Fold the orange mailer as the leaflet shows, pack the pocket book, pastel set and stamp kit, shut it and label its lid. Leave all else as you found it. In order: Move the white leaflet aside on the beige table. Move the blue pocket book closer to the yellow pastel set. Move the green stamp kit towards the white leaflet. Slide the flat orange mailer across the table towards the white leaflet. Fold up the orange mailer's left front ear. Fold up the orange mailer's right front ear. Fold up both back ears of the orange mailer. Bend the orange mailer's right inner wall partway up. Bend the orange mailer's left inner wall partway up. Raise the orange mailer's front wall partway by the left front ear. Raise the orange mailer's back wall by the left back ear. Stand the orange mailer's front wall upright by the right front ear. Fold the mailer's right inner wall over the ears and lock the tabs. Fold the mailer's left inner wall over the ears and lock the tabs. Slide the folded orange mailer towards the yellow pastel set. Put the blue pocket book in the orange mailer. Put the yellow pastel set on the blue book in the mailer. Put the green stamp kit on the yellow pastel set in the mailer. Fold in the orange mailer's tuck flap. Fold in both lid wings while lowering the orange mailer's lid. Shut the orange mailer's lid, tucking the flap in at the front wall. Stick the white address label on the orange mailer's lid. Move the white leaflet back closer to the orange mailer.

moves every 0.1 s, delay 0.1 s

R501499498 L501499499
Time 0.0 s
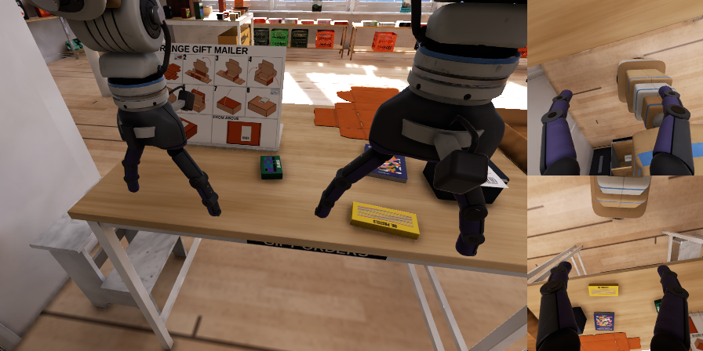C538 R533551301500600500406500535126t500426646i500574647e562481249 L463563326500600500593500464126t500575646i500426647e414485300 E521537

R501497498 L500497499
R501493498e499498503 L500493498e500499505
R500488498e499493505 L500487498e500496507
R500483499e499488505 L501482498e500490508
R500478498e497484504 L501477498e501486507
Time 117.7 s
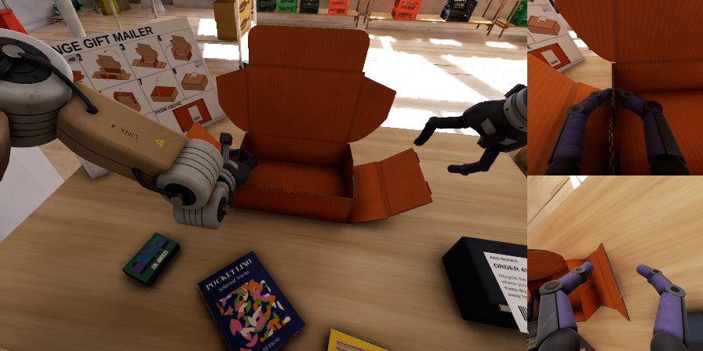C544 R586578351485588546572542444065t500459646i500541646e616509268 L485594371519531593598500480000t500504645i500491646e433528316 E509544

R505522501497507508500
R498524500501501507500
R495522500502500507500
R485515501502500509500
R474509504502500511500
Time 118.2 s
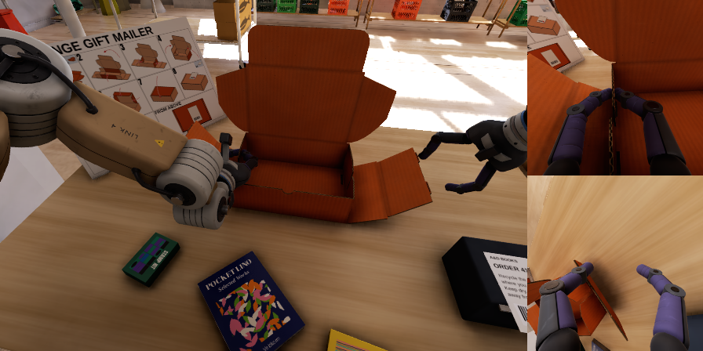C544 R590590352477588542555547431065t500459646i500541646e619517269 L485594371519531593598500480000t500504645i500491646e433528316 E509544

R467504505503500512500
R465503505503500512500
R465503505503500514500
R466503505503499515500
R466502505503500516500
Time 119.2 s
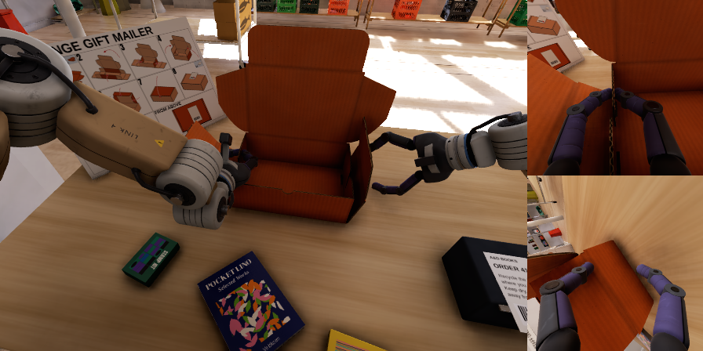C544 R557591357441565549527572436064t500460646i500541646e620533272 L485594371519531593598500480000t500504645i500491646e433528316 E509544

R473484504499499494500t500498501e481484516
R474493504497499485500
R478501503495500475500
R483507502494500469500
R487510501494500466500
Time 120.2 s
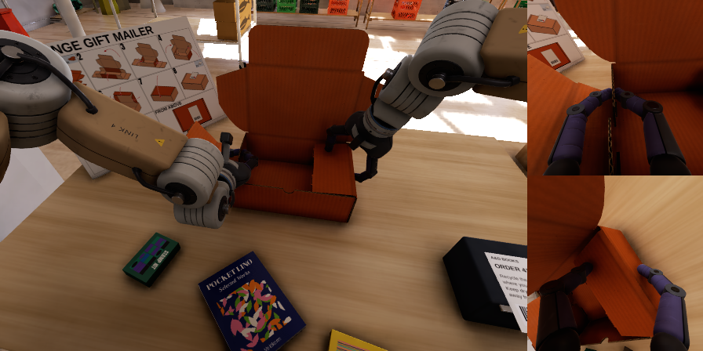C544 R542590360487591540561539431066t500458646i500541646e583514289 L486594371519531593598500480000t500504645i500491646e433528316 E509544

Rt500506499i500490499
R500499499500500499500t500503500i500493500
Rt500501500i500494500
R500501501503494496500t500505500i500489499
R501504503506486491500t500508499i500485498
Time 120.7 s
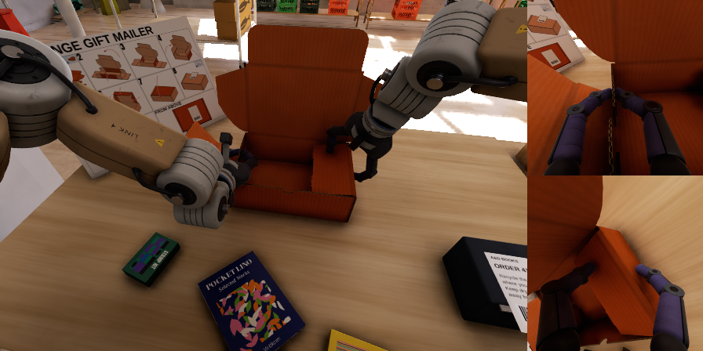C544 R542590360488591540561539431060t500462646i500539646e582514289 L485594371519531593598500480000t500504645i500491646e433528316 E509544

R502505505509481488500t500508499
R503505505510479488500i500492499
R503505505509480489500t500506500i500494500
R503506505509479488500t500506500i500494500
R503506504509481488500t500506500
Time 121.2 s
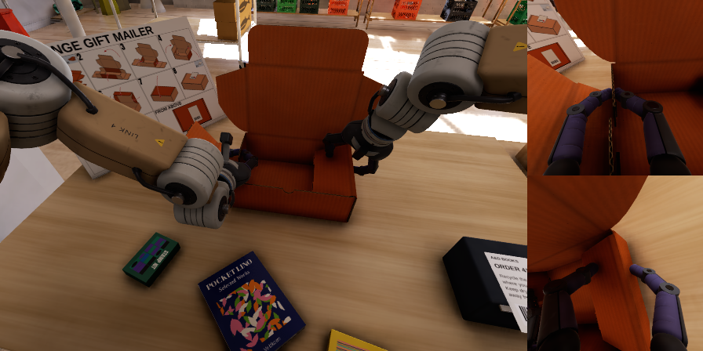C544 R543592363490586549585533459044t500468645i500529645e584513289 L485594372519531593598500480000t500504645i500491646e433528316 E509544

R503505504508485489500t500505500i500494500
R503506502506491490500t500505499i500495499
R503508501504497491500
R502509500503500492500
R502509500503501491500t500503500i500498500e488510506
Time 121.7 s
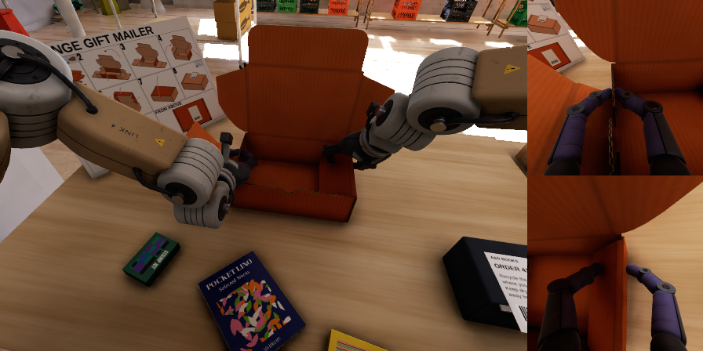C544 R544595365494581558597520483033t500473645i500523645e583513289 L485594372519531593598500480000t500504645i500491646e433528316 E509544

R502508500503501492500t500502501i500498500
R502506499502502493500t500504500i500495499
R502505499502502493500t500506500i500493499
R502504499502501493500t500508499i500492499
R502504499502501493500t500508498i500492498
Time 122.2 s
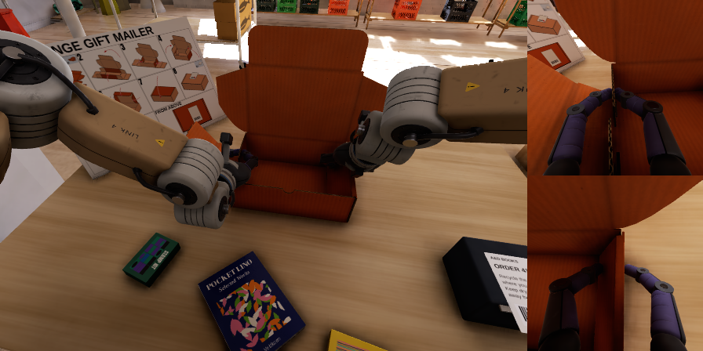C544 R545599365505579562598508482027t500475645i500519645e577516291 L485594372519531593598500480000t500504645i500491646e433528316 E509544

R501504499502501494500t500508498i500490497
R501503499501501496500t500508498i500490497
hold
hold
R502501499500500502500t500510497i500486495
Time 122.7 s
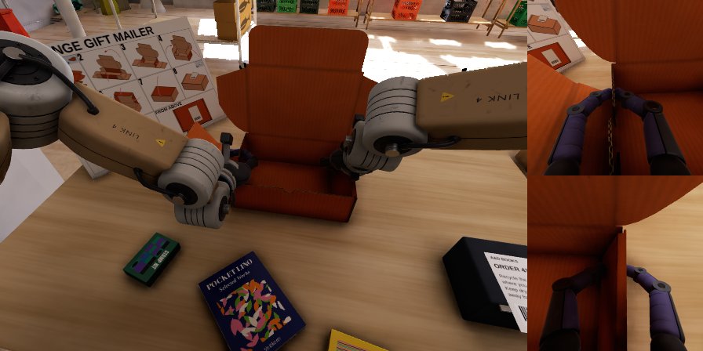C544 R546600366511576564598500482020t500479645i500516644e573517292 L486594372519531593598500481000t500504645i500491646e434528316 E509544

R503501499500500505500t500512497i500485495
R503500499501501507500t500512496i500484494
R503499499501501508500t500514496i500483494
R503499499501500508500t500514495i500483493
R503498499501500507500t500517494i500481492
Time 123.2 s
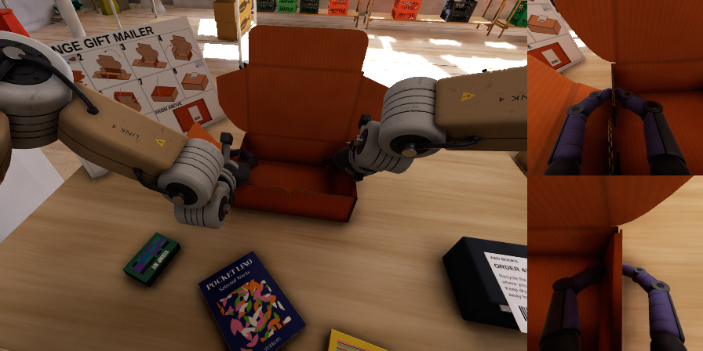C544 R546600365505576565598509482018t500479645i500514644e579517291 L486594372519531593598500480000t500504645i500491646e434528316 E509544

R503497499501501507500t500518493i500480491
R503497499501501507500t500520493i500479491
R502497500501501505500
R502498500t500521491i500477489
hold
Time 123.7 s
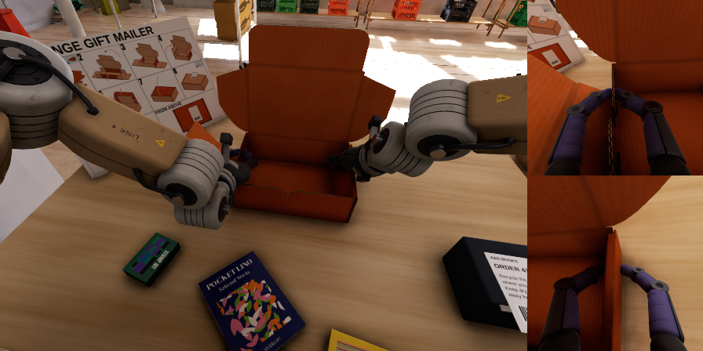C544 R547600365496575566597520483017t500479646i500513644e586517290 L485594372519531593598500480000t500504645i500491646e433528316 E509544

Rt500523490i500476488
Rt500523489i500475487
R502497500501501502500t500524489i500474486
R502497500501501505500i500473486
R502497500501501506500t500525488i500472485
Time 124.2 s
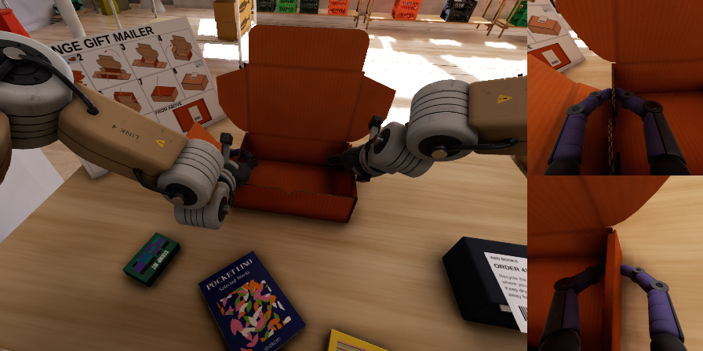C544 R547599365496575566596520483016t500480645i500513644e587517290 L486594372519531593598500480000t500504645i500491646e434528316 E509544

R502497500501501507500
R501497500501500507500t500524488i500470484
R500497500501500507500t500523488i500470483
R499497499502500507500t500522489i500470482
R499497499502500507500t500523488i500469481
